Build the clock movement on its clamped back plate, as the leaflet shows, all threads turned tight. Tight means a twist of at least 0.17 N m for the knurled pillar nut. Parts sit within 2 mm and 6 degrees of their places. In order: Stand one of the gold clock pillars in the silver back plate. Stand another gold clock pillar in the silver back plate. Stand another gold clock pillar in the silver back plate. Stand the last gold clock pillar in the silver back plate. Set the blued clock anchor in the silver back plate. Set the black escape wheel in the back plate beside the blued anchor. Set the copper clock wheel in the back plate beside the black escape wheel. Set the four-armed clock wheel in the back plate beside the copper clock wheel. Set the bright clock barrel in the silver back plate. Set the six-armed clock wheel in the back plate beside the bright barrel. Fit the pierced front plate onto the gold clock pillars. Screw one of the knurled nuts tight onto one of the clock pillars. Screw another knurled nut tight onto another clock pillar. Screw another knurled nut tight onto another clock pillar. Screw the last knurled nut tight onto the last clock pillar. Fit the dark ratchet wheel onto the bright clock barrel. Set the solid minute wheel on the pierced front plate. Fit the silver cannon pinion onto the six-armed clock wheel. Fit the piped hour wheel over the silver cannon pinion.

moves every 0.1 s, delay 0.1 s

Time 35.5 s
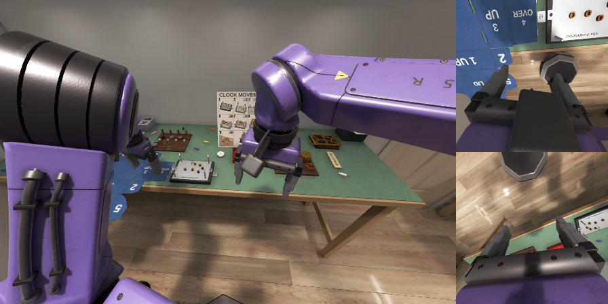C540 R521570305500600500406500533094e583515248 L425605349500600500594500467094e466514286 E520540

hold
B500500503
B502500510
B504500520
L499500500 B506500531
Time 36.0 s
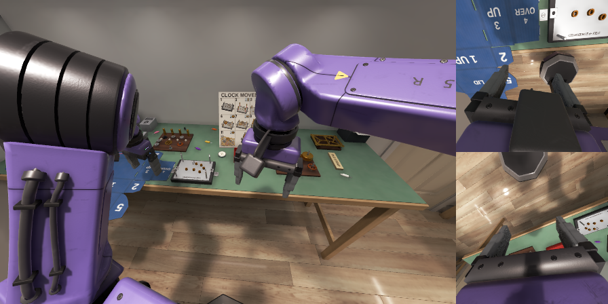C540 R521570305500600500406500533094e583515248 L425605349500600500594500467094e466514286 E520540

B507500541
B508500550
R498500500 B510501558
L499500499 B511501565
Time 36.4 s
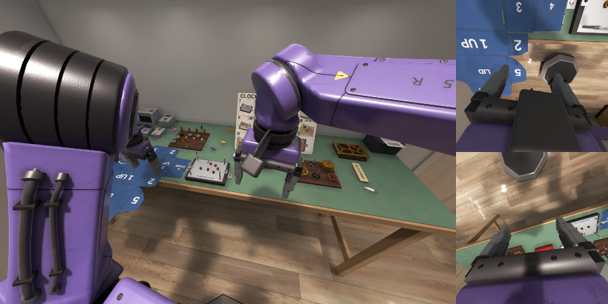C540 R521570305500600500406500533094e584515246 L425605349500600500594500467094e468513286 E520540

B512501570
B513501574
L499500500 B514501578
B514501581
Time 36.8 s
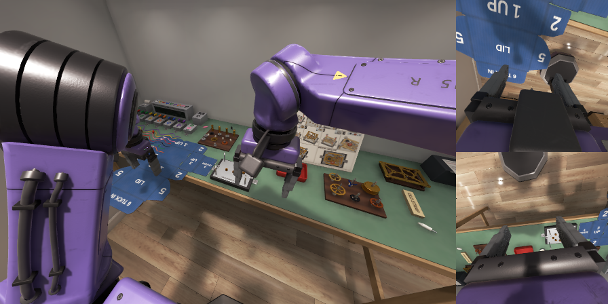C540 R521570305500600500406500533094e583515248 L425605349500600500594500467094e466513286 E520540

L499500500 B514501583
B514501582
B514501580
B514501577
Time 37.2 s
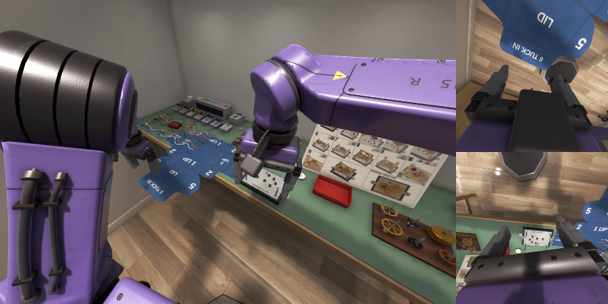C540 R521570305500600500406500533094e584515245 L424605349500600500594500467094e468513286 E520540

B513501573
B512501568
B511501561
B509501553
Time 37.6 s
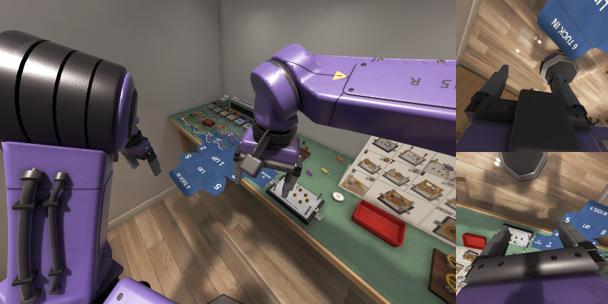C540 R521570305500600500406500533094e583515245 L424605349500600500594500467094e467513286 E520540

B507501545
B506501536
R501499499 L501499499 B505500526
L502500500 B503500515
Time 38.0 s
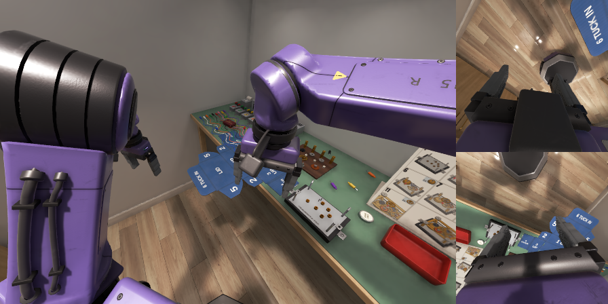C540 R521570305500600500406500533094e583515247 L424605349500600500594500467094e467513286 E520540

R502500500 L503500501
R502500499 B504500494
B510500480
B517500465
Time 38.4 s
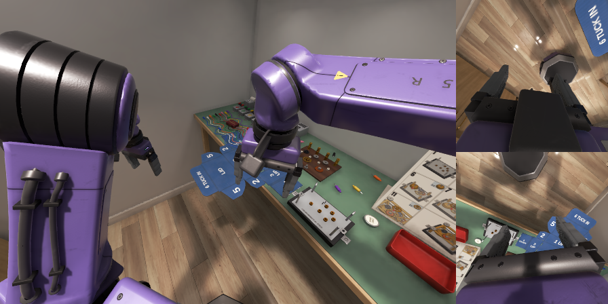C540 R521570305500600500406500533094e583515249 L425605349500600500594500467094e466514286 E520540

R503501503 L503501503 B523499452
B528499442
L503499501 B533498434
L502499500 B536498427
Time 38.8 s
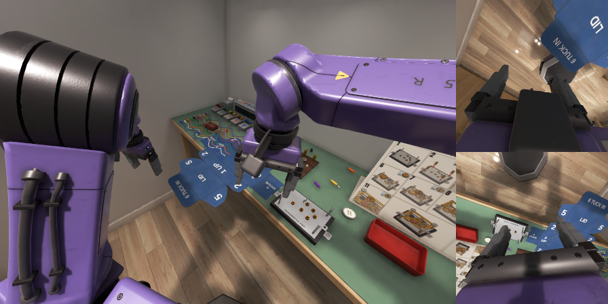C540 R521570305500600500406500533094e582515248 L425606349500600500594500467094e464513283 E520540

B538497422
B538497421
B538497423
B537497427
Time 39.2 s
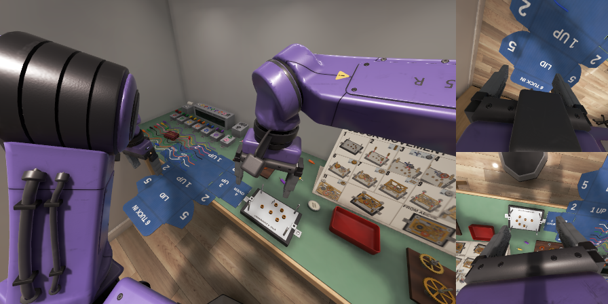C540 R521570304500600500406500533094e582515248 L425606349500600500594500467094e464514283 E520540

B534498432
B530498440
B525498450
B519499462
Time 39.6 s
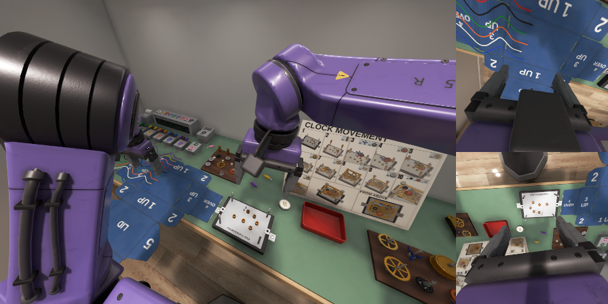C540 R521570304500600500406500533094e582515248 L425605349500600500594500467094e464514284 E520540

L498499498 B513499477
B506499489
R497499498
L498500498
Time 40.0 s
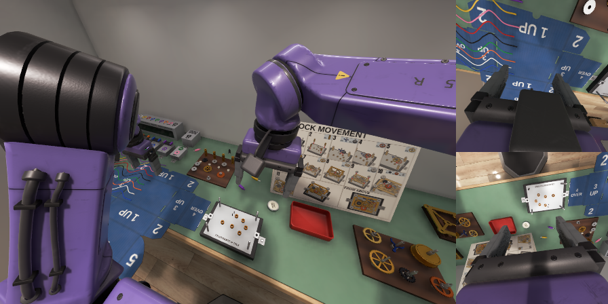C540 R521570304500600500406500533094e583515248 L425605349500600500594500467094e466514286 E520540

hold
L500500500
hold
hold
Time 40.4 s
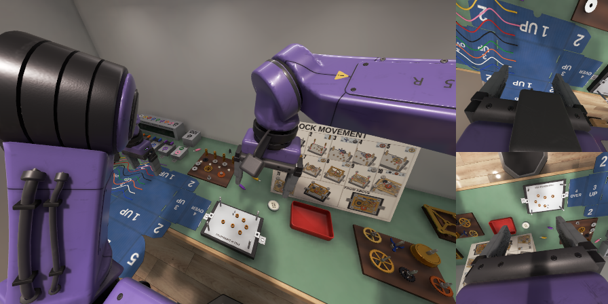C540 R521570305500600500406500533094e583515248 L425605349500600500594500467094e466514286 E520540

hold
R504500498500501500500 L504500501 B500500500
R510500497500503500500 L510501504
R522500494500507500500 L519502508
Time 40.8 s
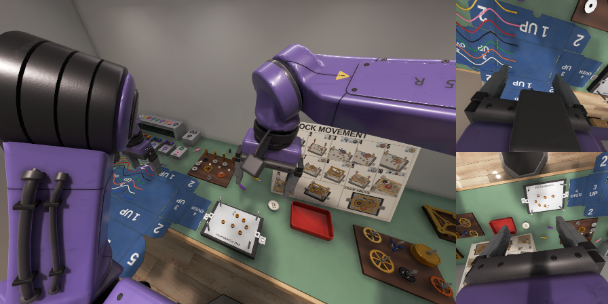C540 R522570304500600500406500533094e584515248 L426605349500600500594500467094e467514286 E520540

R532500490500511500500 L529503512
R546500486500515500500 L540504517
R556499482500519500500 L551506522
R567500479500522500500e548513463 L560507526e509507505
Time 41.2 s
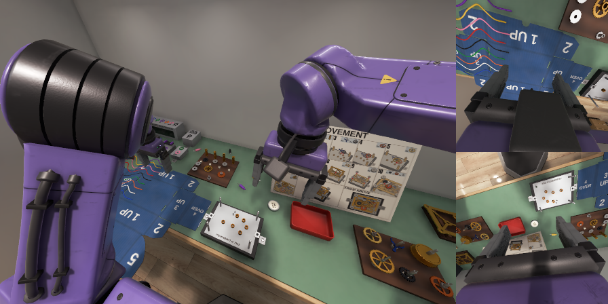C540 R531570302500600500410500543094e591515243 L433606353500600500594500467094e470515286 E520540

R574500477500524500500e553522462 L567508529e504506508
R578500476499526500500e554529460 L570508530e500506511
R579500475499526499500e552535461 L572507531500500499460e503510515
R575500476499525499500e546538463 L572508531501500499460e503514519
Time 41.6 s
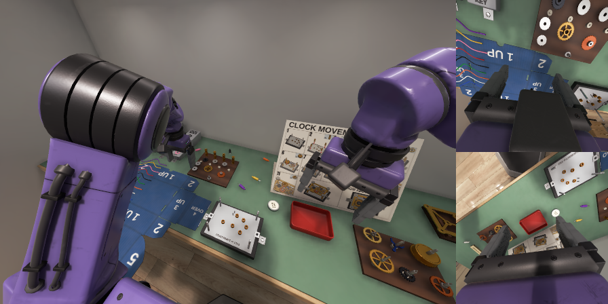C540 R554570295499600501424499565094e608521230 L454609362499600500594500467094e472518289 E520540

R569500478499523499500e538538467 L572508531501500499460e507519522
R559500481499520499500e530535473 L572508531501500499467e506523525
R548500485499517499500e521528478 L571508532e510528527
R535500489499512499500e513519484 L567507530
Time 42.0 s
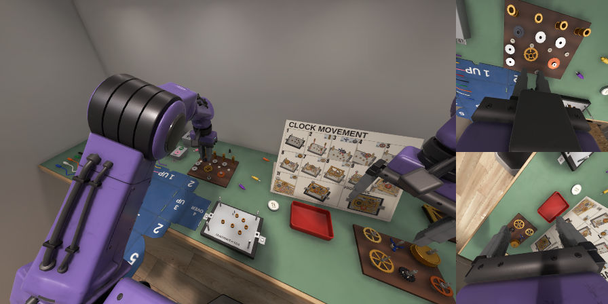C540 R579570287499600500446499584094e622534219 L481612374500600500594500467021e474523296 E520540

R523500493500508499500 L561507528
R512500496500504499500 L552506523
L543505519
L531504514
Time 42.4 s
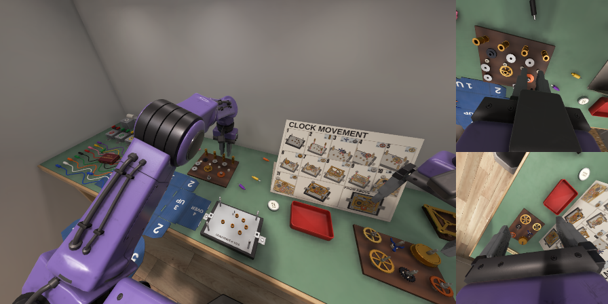C540 R587570285500600500454500589094e625539214 L500614383500600500594500467021e478534305 E520540

L520503509
R500499500 L511502505
hold
L502500501500500500500
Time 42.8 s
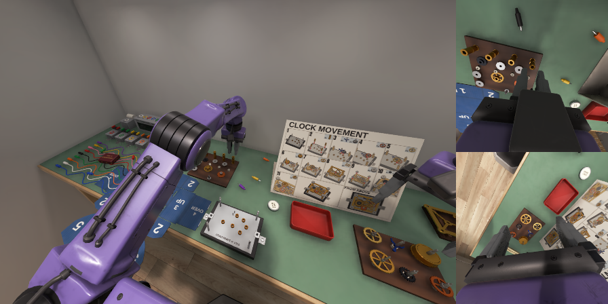C540 R587570285500600500455500589094e626539214 L507615386500600500594500467021e480541309 E520540

R500500500
hold
L499500500
hold
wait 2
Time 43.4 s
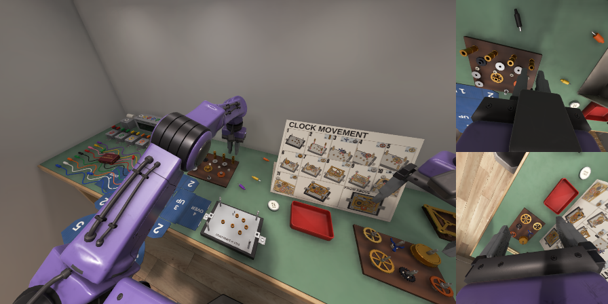C540 R587570285500600500454500589094e626539214 L508615387500600500594500467021e481542309 E520540

L500501500
L500502501
L500505501
L500507501
L500511500
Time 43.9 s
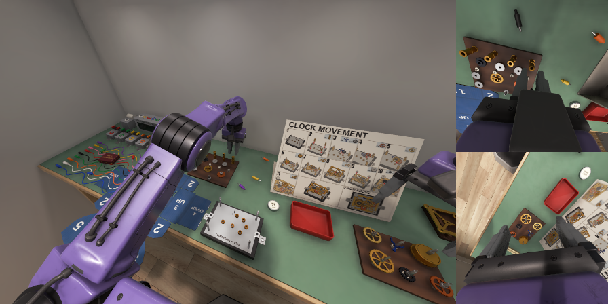C540 R587570285500600500454500589094e626539214 L508616387500600500594500467021e481543309 E520540

L499515500
L499518500
L500518501
L500516500
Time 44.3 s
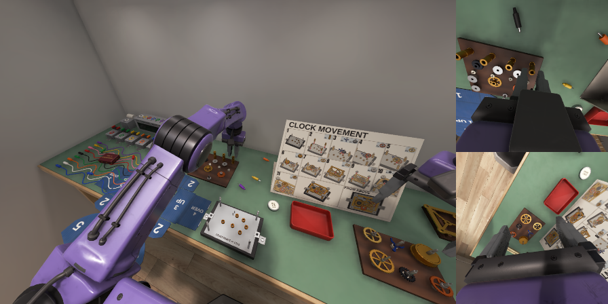C540 R587570285500600500454500589094e626539214 L507621387500600500594500467021e481544310 E520540

L500513500
L500510500
L500507500
hold
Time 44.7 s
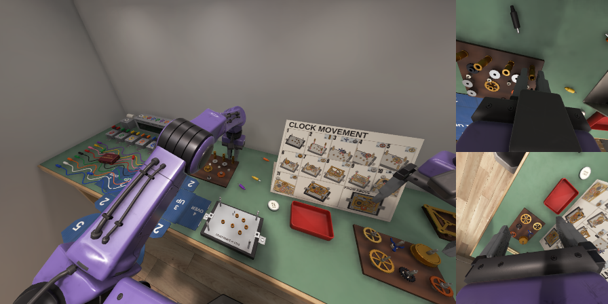C540 R587570285500600500454500589094e626539214 L507625387500600500594500467021e481546311 E520540

hold
hold
L500500500500500500479
hold
hold
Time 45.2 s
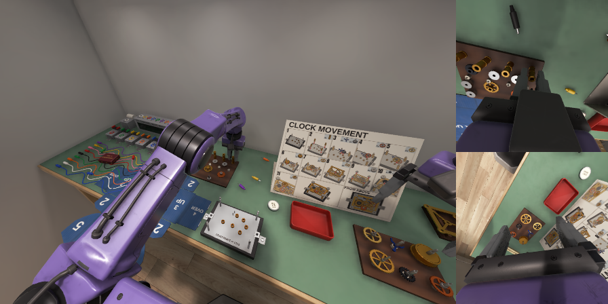C540 R587570285500600500454500589094e626539214 L507626387500600500594500467021e481546311 E520540

hold
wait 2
L500497500
L500492500
L500484500
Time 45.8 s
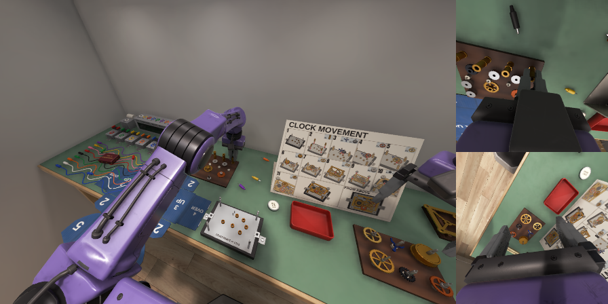C540 R587570285500600500454500589094e626539214 L507626387500600500594500467011e481546311 E520540

L500476499
L501467497
L502462493
L505461484
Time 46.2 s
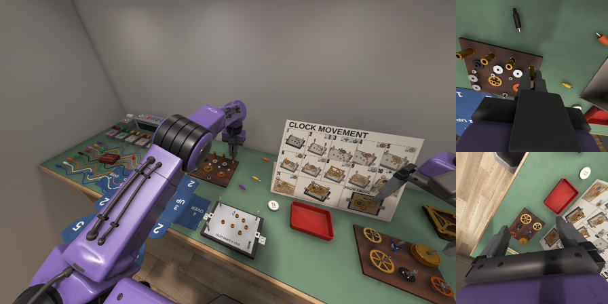C540 R587570285500600500454500589094e626539214 L508617387500600500594500467011e481543310 E520540

L508464473e495466478
L511471460e491459472
L513479447e488456466
L514488434e484455461
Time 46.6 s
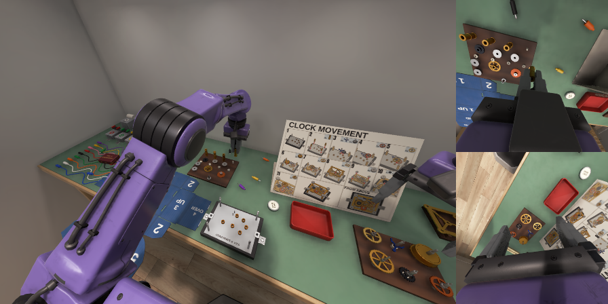C540 R587570285500600500455500589094e626539214 L510607380500600501595500467011e479533303 E520540

L514495424e482457457
L512499418e478460456
L509501415e475464458
L505501413e473469458
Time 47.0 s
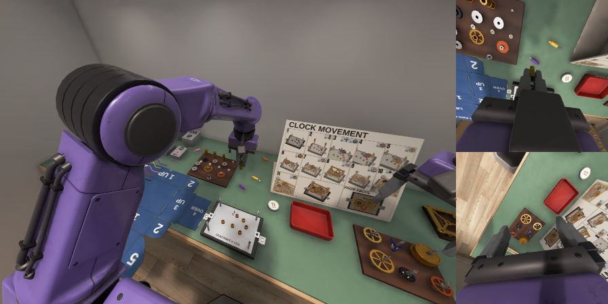C540 R587570285500600500454500589094e626539214 L515604353500600501595500467011e474518289 E520540

L503502413e470473461
L501502413e467478466
L500502414e463483475
L500502418e461488485
